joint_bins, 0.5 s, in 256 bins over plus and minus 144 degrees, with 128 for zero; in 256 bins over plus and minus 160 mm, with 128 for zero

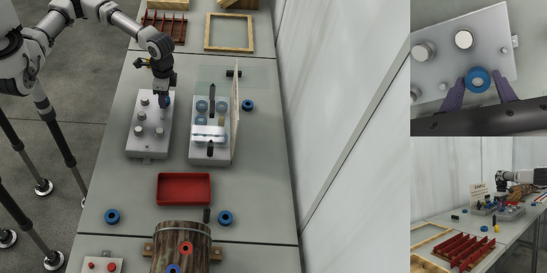R joints -100 92 91 121 89 88 145, 562 264 64, 0 0 -100, -24 97 0, 50. Torso joints 626. Base. Camera 956 -529 968, -18 60 -78, 94 33 4

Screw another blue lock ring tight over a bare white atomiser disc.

126 131 121 126 122 133 131 125 132 128 128 128
